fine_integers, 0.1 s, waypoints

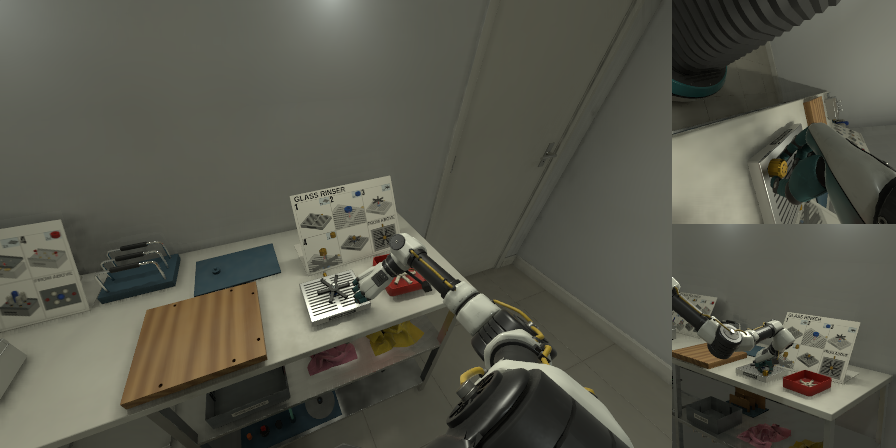R 430 -420 47, 49 9 -87, -18 98 0, 12, tips 15 27 125, 15 66 126, 6 43 74, -10 41 66, -21 39 59. Base. Head -36 36. Camera 62 -57 705, 66 -47 -59, -58 -81 0
43044,-41997,4701,-2359,26084,622,1247,1493,2743,12469,1530,6643,12598,614,4336,7428,-980,4055,6585,-2150,3907,5950,0,0,0,-6220,6268

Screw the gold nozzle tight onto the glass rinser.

43131,-41989,6370,-2331,26085,646,0,1593,3935,12163,1681,5336,12195,614,4336,7178,-980,4055,6335,-2100,3907,5700,-1,-2,1,-6201,6265
